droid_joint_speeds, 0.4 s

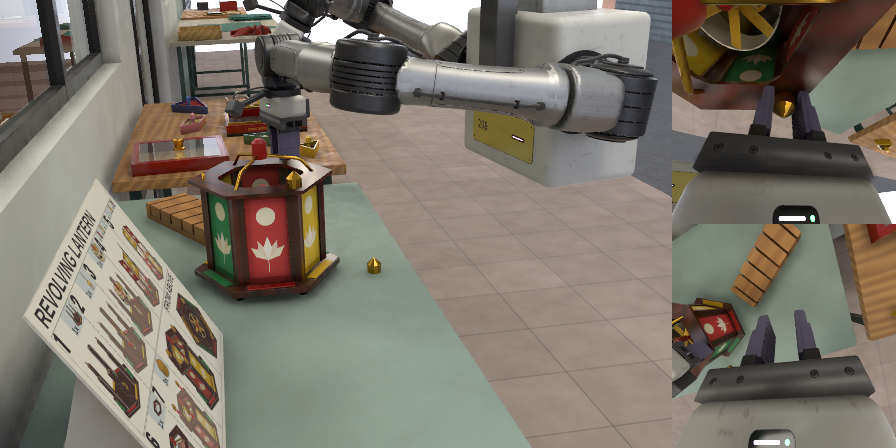R joints 145 76 -123 132 -97 89 73, 416 -382 321, 49 -19 -85, -36 -93 0, 27. L joints 99 -4 -92 84 -80 89 97, 453 -147 207, 0 0 -100, 18 -98 0, 25. Torso joints 226. Base. Camera 767 1149 548, -28 -90 -35, -95 31 -3

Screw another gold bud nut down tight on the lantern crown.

[0.00, 0.00, 0.00, 0.00, 0.00, 0.00, 0.00, 0.71, -0.07, -0.01, 0.08, -0.01, -0.09, 0.10, -2.16, 0.78, 0.000, 0.000, 0.000, 0.000]
